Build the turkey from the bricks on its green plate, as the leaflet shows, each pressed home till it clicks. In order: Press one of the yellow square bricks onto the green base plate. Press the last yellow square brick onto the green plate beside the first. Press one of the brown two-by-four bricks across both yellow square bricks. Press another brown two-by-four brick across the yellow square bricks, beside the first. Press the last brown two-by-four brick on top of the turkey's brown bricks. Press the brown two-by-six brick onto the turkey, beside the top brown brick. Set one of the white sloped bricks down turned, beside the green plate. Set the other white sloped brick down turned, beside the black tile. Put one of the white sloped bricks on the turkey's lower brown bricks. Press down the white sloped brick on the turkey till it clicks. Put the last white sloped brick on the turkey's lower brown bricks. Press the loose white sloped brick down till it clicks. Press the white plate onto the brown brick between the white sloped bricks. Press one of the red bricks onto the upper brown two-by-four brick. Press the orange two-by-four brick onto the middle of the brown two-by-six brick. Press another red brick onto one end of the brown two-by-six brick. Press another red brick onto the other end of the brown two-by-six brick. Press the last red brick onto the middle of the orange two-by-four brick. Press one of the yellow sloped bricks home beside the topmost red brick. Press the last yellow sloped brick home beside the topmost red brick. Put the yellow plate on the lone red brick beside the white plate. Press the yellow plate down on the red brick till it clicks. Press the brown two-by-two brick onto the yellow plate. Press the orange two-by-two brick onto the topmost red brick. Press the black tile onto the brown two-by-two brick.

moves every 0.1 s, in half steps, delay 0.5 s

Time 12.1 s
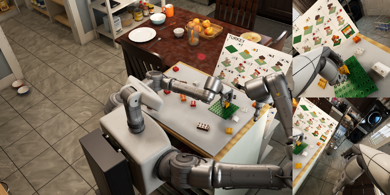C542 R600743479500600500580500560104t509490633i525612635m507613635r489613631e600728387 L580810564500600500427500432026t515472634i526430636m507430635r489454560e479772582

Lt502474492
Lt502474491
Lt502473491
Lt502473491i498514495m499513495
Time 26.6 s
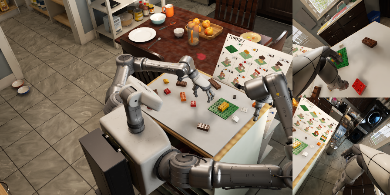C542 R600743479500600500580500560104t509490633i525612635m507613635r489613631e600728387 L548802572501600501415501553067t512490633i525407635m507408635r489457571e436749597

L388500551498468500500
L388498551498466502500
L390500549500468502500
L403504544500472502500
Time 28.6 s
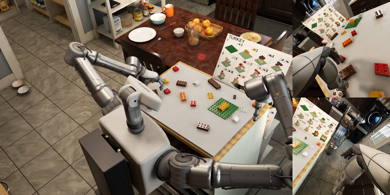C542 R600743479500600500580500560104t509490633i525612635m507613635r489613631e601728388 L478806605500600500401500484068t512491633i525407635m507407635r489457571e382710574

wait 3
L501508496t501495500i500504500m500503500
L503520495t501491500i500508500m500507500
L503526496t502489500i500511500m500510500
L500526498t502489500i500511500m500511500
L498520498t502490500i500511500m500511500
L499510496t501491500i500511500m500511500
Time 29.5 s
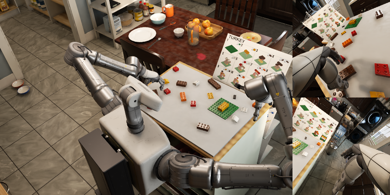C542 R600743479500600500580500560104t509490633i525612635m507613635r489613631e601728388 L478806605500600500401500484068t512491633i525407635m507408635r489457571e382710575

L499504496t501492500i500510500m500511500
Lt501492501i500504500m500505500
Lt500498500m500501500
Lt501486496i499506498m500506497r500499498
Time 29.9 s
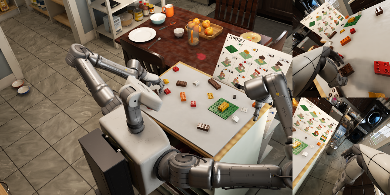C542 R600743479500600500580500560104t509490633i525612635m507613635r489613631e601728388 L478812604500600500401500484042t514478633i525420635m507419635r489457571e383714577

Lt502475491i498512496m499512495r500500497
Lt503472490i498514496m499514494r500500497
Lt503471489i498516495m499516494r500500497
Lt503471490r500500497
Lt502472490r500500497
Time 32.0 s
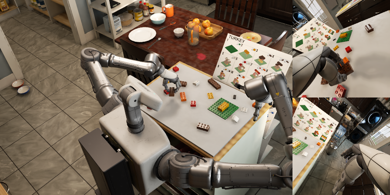C542 R600743480500600500580500560104t509490633i525612635m507613635r489613631e601728388 L508801591499600500401500513026t515471634i525429635m507429635r489454560e398730589

L611498447500532498500t502471490
L613496447500532498500t502471490
L611498447500532498500t502471490
L604498448500530498500t502471490
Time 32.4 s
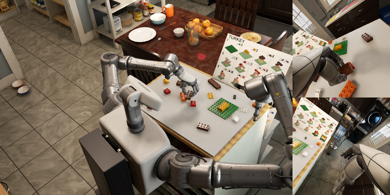C542 R600743479500600500580500560104t509490633i525612635m507613635r489613631e600728387 L533801580500600499407500537026t515471634i525429635m507429635r489454560e423745596

L586504456500526498500t502471490
L564512468500520498500t502471490
L536516483500510498500t502471490
L513514495t502471490
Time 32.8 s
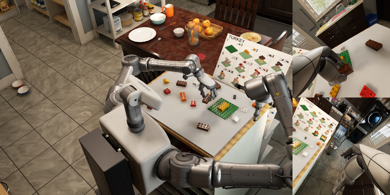C542 R600743479500600500580500560104t509490633i525612635m507613635r489613631e600727387 L558801569500600499419501559026t515471634i525429635m507429635r489454560e452752595

L500508500t502471490
L496502499500500498500t502471490
Lt502471490
Lt502471490
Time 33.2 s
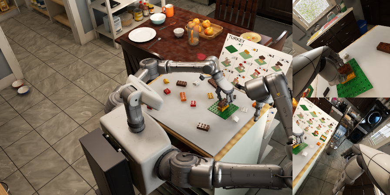C542 R601743479500600500580500560104t509490633i525612635m507613635r489613631e600727387 L578803559499600498433501574026t515471634i525429635m507429635r489454560e475755588

Lt502471490
Lt502471490
Lt502471490
Lt502471490
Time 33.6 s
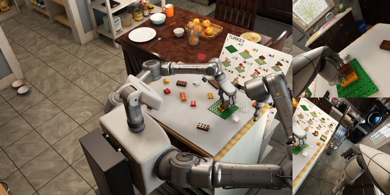C542 R600743479500600500580500560104t509490633i525612635m507613635r489613631e600727387 L580805558500600498434501575026t515471634i525429635m507429635r489454560e478757587

Lt502471490
Lt502471490
Lt502471490
Lt502471490
L498498502t502471490
L496498501t502471490
Lt502471490i499515496
Lt502471490
Lt502471490
Lt502471490
L498498500t502472490i497514495
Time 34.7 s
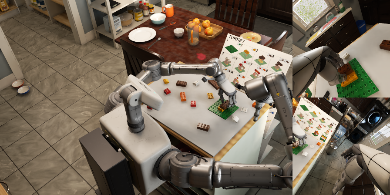C542 R600743479500600500580500560104t509490633i525612635m507613635r489613631e600727387 L580805559500600499434501575026t515471634i525429635m507429635r489454560e478757587

L500500500502498500500t502472491i497514496
L500502500t502473491
L498502500t502472491
L498502500t502472491m498514495
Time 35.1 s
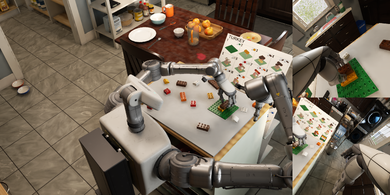C542 R600743479500600500580500560104t509490633i525612635m507613635r489613631e600727387 L579805559500600498434501575026t515471634i527430635m508429635r489454560e477757587

L498502500t502472491
Lt502472491i498513496
L498502500t502473491m500513495
Lt502473491
Lt502474492
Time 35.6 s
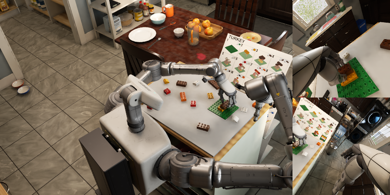C542 R600743479500600500580500560104t509490633i525612635m507613635r489613631e600727387 L580805559500600499433501574026t515471634i526430636m508429635r489454560e478757587

Lt502473491
L496502499t502473491
Lt502473491
Lt502473491
Lt502472491
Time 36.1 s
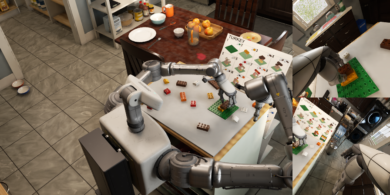C542 R600743479500600500580500560104t509490633i525612635m507613635r489613631e600727387 L580806559500600499433501574026t515471634i525430636m507429635r489454560e478757587

Lt502472491
L496498497498500498500t502472491
L496498497496502497500t502473491
Lt502473491m499514494
L498500500t502473491
L498502500t502473491
Lt502473491
Lt502472491
Lt502472491
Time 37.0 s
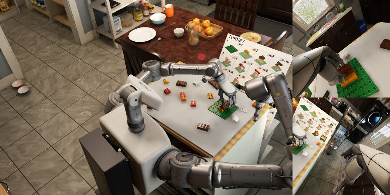C542 R600743479500600500580500560104t509490633i525612635m507613635r489613631e600727387 L580806559501600498433502575026t515471634i525430636m507429635r489454560e477757587

Lt502472491
Lt502472491
Lt502472491
Lt502473491
Lt502473491
Lt502473491
L498502500t502472491
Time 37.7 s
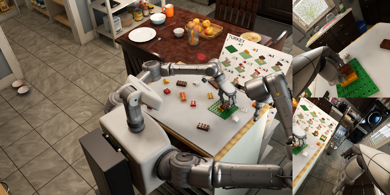C542 R600743479500600500580500560104t509490633i525612635m507613635r489613631e600727387 L580806559501600498434502575026t515471634i525430636m507430635r489454560e477758587

L496504499t502472491
L496508499t502472491
L496510499t502472491
L496510501t502472491
L496512501t502472490i498514495
L496514501t502472490
L496514501t502472490
L496514499t502471490i499515495
Lt502471490m499515494
Lt502471490
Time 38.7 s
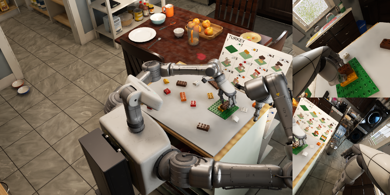C542 R600743479500600500580500560104t509490633i525612635m507613635r489613631e600727387 L580806559502600498434502575026t515471634i525430636m507429635r489454560e477758587

Lt502471490
Lt502471490
Lt502471490
Lt502471490
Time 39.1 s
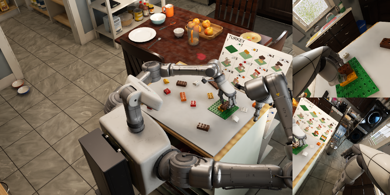C542 R600743479500600500580500560104t509490633i525612635m507613635r489613631e600727387 L580807559502600498434503575025t515471633i526430635m507429635r489454560e477758587

Lt502471490
Lt502471490
Lt502471490
Rr500491501 Lt502471490
Rr499460495 Lt502471490
Ri501500500r500434467 Lt502471490
Rr500445446 Lt502471490
Rr502474452 Lt502471490
Rr501496473 Lt502471490
Lt502471490
Rr500501496 Lt502471490
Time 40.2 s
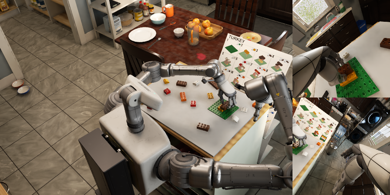C542 R600743479500600500580500560104t509490633i525612635m507613635r488584630e600727387 L580807559502600498433503575025t515471633i526430635m506430635r489454560e477758586

R498494502t501504501i500496501m500497500 L496510499t501485496i499508498m500507497
R495484503500502500500t500506502i500498501m500498500r500500499e499484504 L496506499t500500501i500501500m500501500
R488482510500506500500t500514503i499494502m500494501r500500497e499472514 L496502499t500501500i500499500m500499500
R476486518500512500500t500501500i500499500m500498500r500500499e500464522 L496500499500500500500
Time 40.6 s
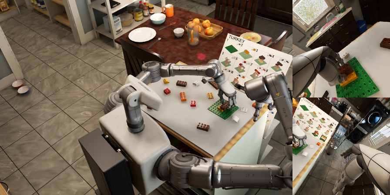C542 R600743479500600500580500560104t509490633i526612635m507613635r489543574e600727387 L580807559502600498433503575025t515471633i526430635m506430635r489454560e477758586

R461502529500518500500t499504500i500497500m500497500e500460539 L496492499t500500499i500499500m500499500
R447518540500526500500t499511501i500495501m500494500r500500498e501454557 L496482499i500499500m500499500
R437538548500532500500t500523502i499490502m500489500r500500497e499450575 L495464503500498500500t499503500i500495500m500495500
R430558553500536500500t499517501i499492502m500492500r500500497e494446591 L490444508500496500500t499507500i500491500m500491500r500502505
